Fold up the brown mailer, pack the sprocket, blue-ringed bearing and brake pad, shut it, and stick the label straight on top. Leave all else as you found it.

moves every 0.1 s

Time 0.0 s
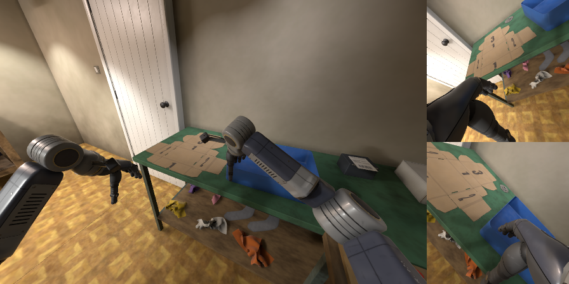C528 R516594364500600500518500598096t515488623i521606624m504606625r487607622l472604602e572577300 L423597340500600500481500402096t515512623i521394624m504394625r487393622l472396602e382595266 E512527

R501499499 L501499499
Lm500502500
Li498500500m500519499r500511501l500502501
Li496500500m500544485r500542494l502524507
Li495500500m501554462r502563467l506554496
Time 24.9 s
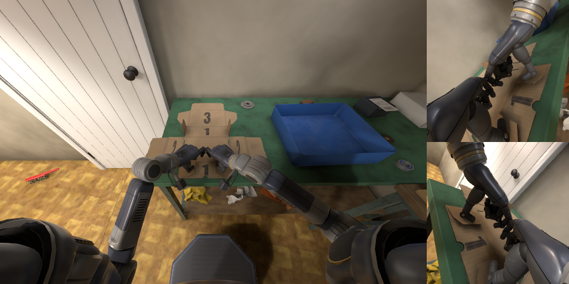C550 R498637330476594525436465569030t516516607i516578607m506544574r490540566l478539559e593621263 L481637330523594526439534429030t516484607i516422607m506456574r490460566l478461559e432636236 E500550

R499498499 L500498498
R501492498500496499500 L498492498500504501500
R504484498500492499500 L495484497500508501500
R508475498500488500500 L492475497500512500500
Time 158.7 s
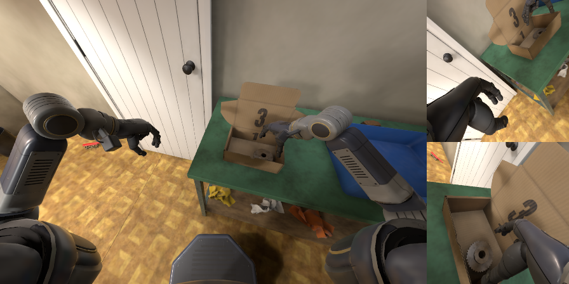C550 R555612336500600500461500592093t515493624i523601626m506602625r490540566l478539560e617593263 L445598318500600500444500417031t515477625i524431625m507430626r490460566l478461559e382594258 E500550

R493463461500485500500
R494472463499486500500
R495482472499489500500
R497490484499493500500
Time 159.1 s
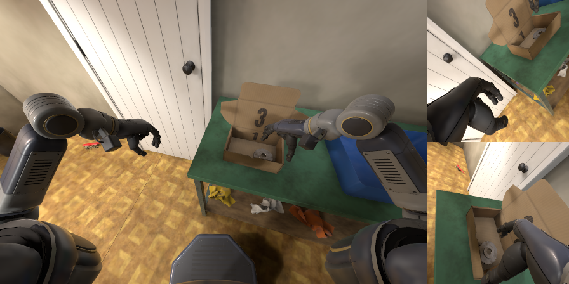C550 R552599322501600501444500583094t515493624i523601626m507602625r490540566l478539560e619589261 L445598319500600500444500417031t515477625i524431625m507430626r490460566l478461559e382594259 E500550

R499496494
R500499498
hold
hold
E493499
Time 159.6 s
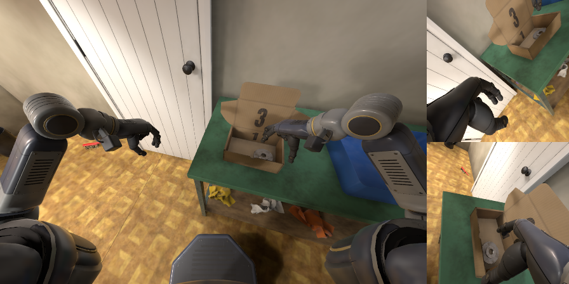C550 R552598320500600500442501581094t515493624i523601626m507602625r490540566l478539560e620589261 L444598318500600500444500417031t515477625i524431625m507430626r490460566l478461559e382594258 E500550

E474494
E446487
E414478
E385471
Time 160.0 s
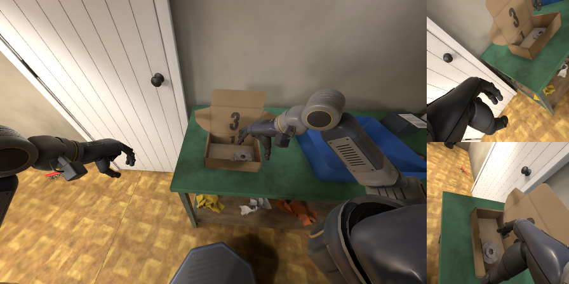C547 R527600330501600500423501564094t515493624i523601626m507602625r490540566l478539560e608590289 L424599301500600500466500406031t515477625i524431625m507430626r490460566l478461559e378596228 E486546

E362466
E349462
E345461
E352463
